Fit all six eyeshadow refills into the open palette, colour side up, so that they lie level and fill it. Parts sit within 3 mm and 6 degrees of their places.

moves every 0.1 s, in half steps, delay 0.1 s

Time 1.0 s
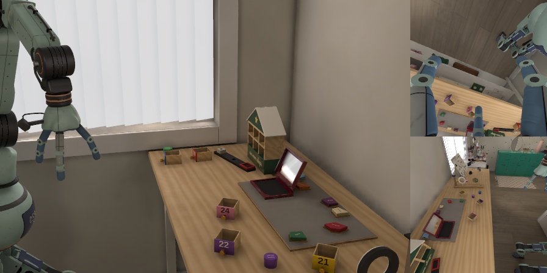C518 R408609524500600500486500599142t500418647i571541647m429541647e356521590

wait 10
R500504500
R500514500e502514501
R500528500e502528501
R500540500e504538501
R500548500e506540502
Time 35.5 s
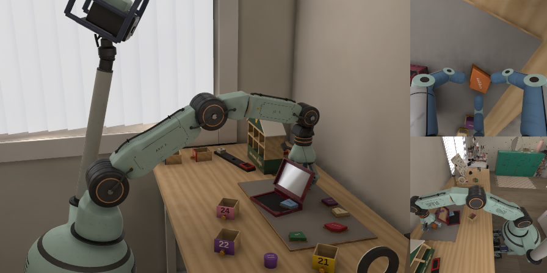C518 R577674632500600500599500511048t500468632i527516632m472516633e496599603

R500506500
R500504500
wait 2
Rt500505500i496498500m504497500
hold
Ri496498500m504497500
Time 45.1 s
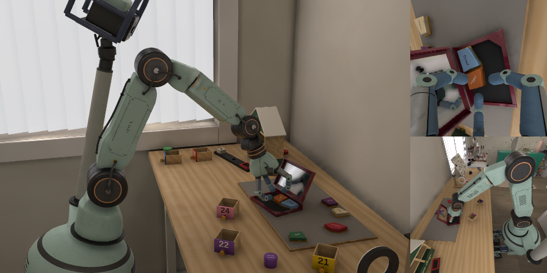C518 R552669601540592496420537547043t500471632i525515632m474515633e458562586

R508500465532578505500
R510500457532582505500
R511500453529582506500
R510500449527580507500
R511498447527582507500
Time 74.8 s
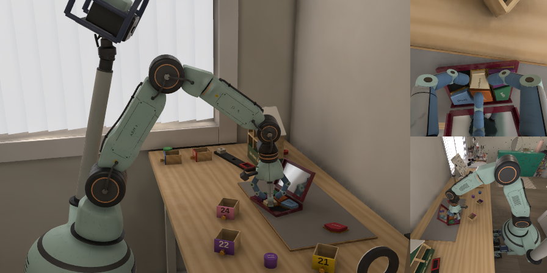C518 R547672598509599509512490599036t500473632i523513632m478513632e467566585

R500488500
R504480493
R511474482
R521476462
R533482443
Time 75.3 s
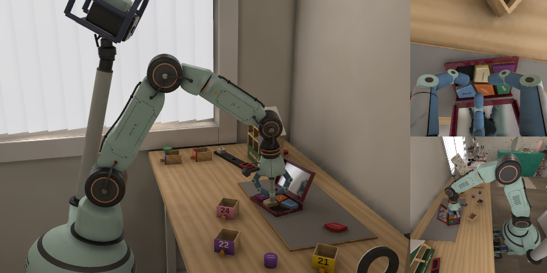C518 R550667594509599509512490599036t500474632i523513632m478513632e466566584

R546486425
R558490419500496500500
R569496422496484501500
R579502426494470500500t500494500i505503500m495503500
R587508435491450502500
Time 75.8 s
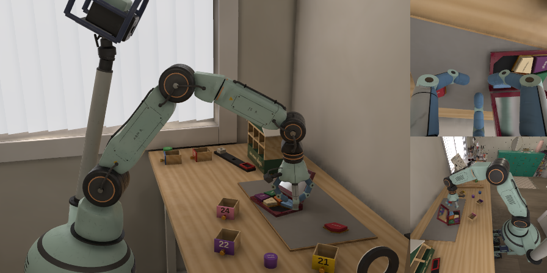C518 R566665573507599508499492600039t500473632i524514632m477514632e480575577

R589512442489436503500
R587514449489432503500
R581514456491432502500
R560516469493446502500
R539516480496466501500
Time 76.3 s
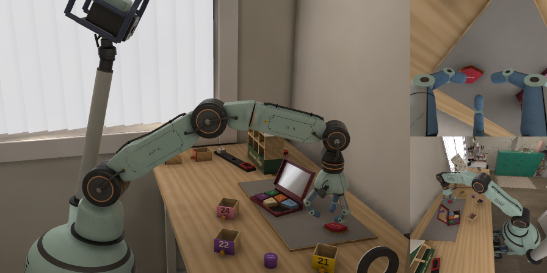C518 R587669560500600502444499583048t500468632i528516632m473516632e501600570

R521512491498482499500
R507508498498494499500
R502504501
hold
hold
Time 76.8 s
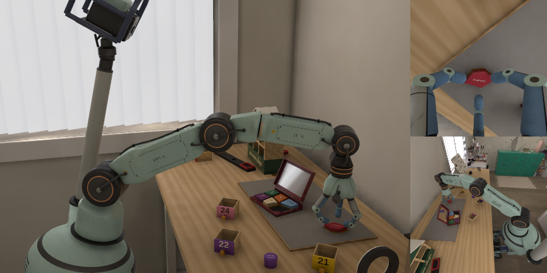C518 R590671558500600500437500578048t500468632i528516632m473516632e504605570

hold
R500506500
R500514500
R500516500
R500512500
R500510500
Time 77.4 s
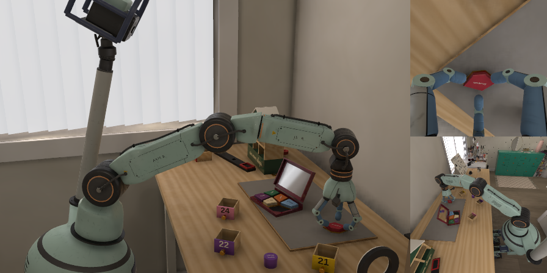C518 R590673558500600500438500578048t500468632i528516632m473516632e504606570

R500508500
hold
hold
Rt500505500i496498500m504497500
hold
R500500500500498500500i496498500m504498500
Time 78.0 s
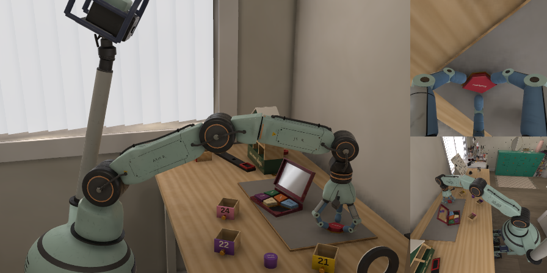C518 R590674558500600500438500578044t500470632i526515632m474515632e504606570

Rt500506500i496497500m504498500
Ri496497500m504498500
Rt500504500i500501500m500501500
Rt500499500i498499499m502499499
Rt500501498i495498497m505497497
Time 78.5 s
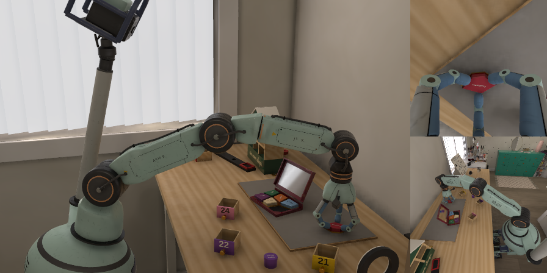C518 R590674558500600500437500578037t500476633i524514633m477514633e504606570

Rt500503498i492496496m508495496
Rt500504498i491496496
Rt500504498
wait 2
R500494500
R499486502
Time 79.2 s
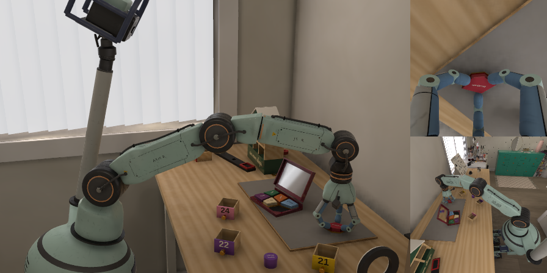C518 R590674558500600500437500578036t500475632i524513633m477513633e504606570

R493476502
R483468508
R462468516
R441474525500502500500
R418480535
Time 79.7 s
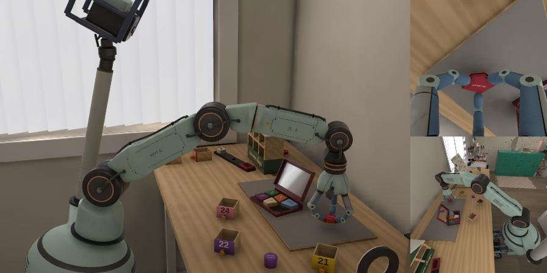C518 R582667562500600500437500578036t500475632i524513633m477513633e496593573

R407486545500502500500
R405490557499502502500
R413496567501502502500
R428506573501502502500
R442512575
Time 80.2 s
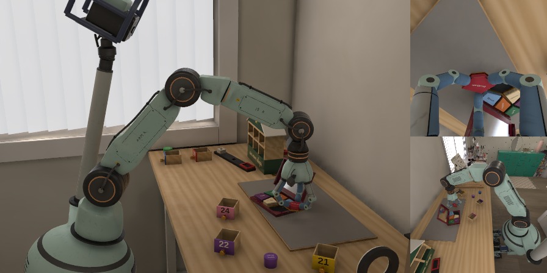C518 R559665578501600500439500579036t500475632i524513633m477513633e477572581

R460514562499502502500
R473512544
R487510523
R497506510
R499504502
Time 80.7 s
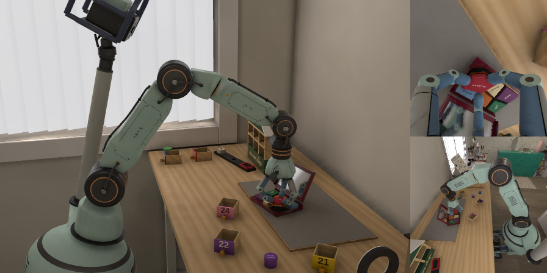C518 R552668589500600500440500580036t500475632i524513633m477513633e473570584

hold
hold
hold
R499506498507500498500
R499510496510500493500
R499512496508500492500
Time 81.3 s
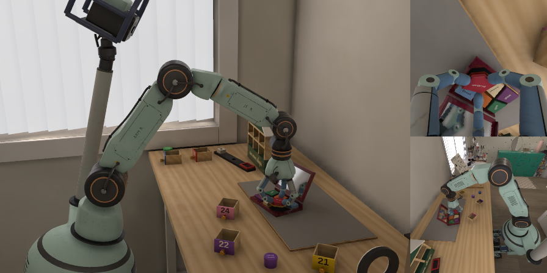C518 R552669588501600503440498580036t500475632i524513633m477513633e472569583

R498512499505500495500
R500510500
R500508500502500499500
R498504499
R499502498500500500500
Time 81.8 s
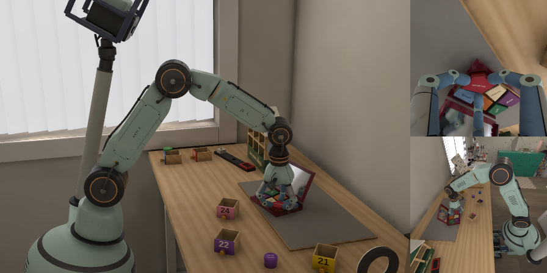C518 R552672588505600507440497580036t500475632i524513633m477513633e472569583

R500502500495500503500
R502504501492500506500t500503499i493497497m507497497
R500504500494500507500t500501500i498499499m503499499
R500502500t500499500i501501500m499500500
Rt500496500i503502500m497502500
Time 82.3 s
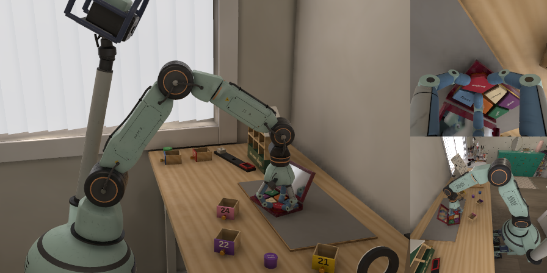C518 R552673588501600503440498580036t500475633i523512633m476513633e474570583

Ri504503500
Rt500497500i503502500
Rm498501500
Rm498501500
hold
hold
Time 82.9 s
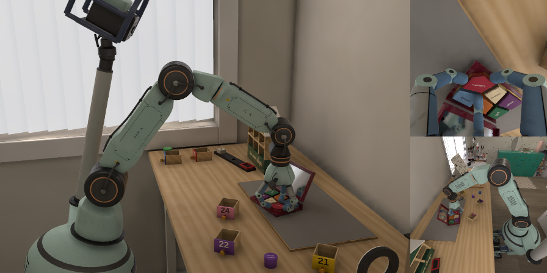C518 R552673588501600503440498580045t500471633i527515633m473515633e474570583

R500496500
R500490500
R496478499t500499500
R491468495m501500500
R482456491
R473448484498500501500t500499500
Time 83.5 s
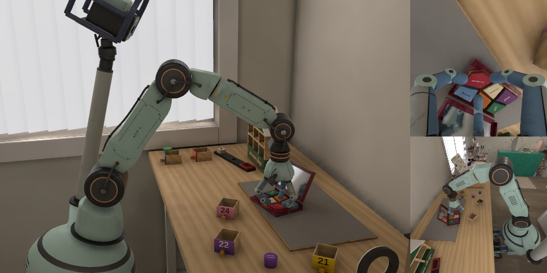C518 R551667587501600503440498580045t500470633i527515633m473515633e469568583

R466446482496500501500
R466450482
R473464484498500501500
R484478489
R493490496
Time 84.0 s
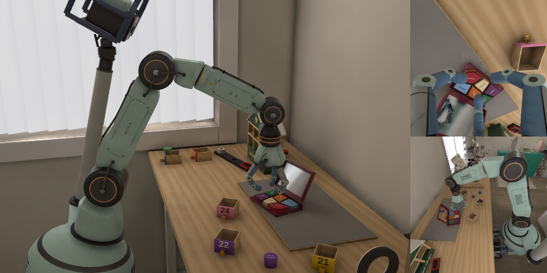C518 R543655583501600501440500580046t500469633i527515633m473515633e460562582

hold
hold
hold
hold
hold
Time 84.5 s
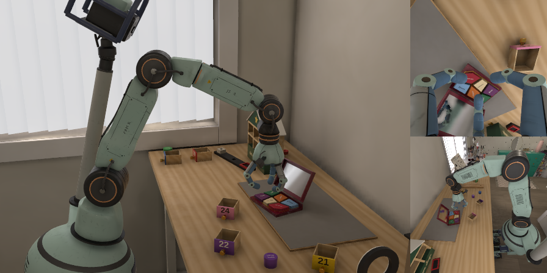C518 R542654582501600501440500580046t500469633i527515633m473515633e459562582

hold
hold
hold
hold
hold
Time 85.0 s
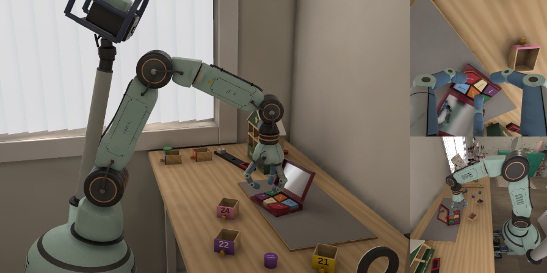C518 R542654583501600501440500580046t500469633i527515633m473515633e459562582

done
